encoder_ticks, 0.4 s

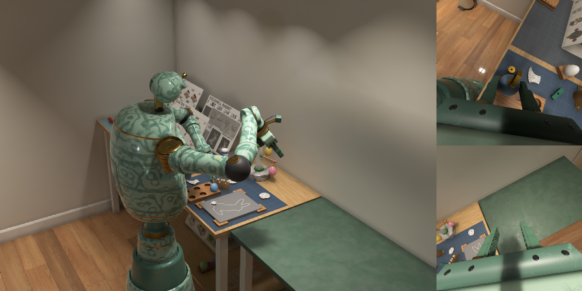R joints 108 59 -79 123 109 -108 98, 486 -254 468, 61 -1 -80, -2 -100 -1, 46. L joints 65 45 -104 126 124 -142 85, 223 277 128, -29 54 -79, 87 49 2, 42. Torso joints 403. Base. Camera -286 -1935 1368, 26 86 -43, 96 -29 0
3272,2721,1151,3445,3286,821,3165,46,2788,2555,863,3481,3460,435,3015,42,403,0,0,2048

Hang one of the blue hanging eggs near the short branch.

3272,2721,1151,3444,3286,821,3164,46,2804,2598,978,3448,3370,449,2732,40,403,0,0,2048
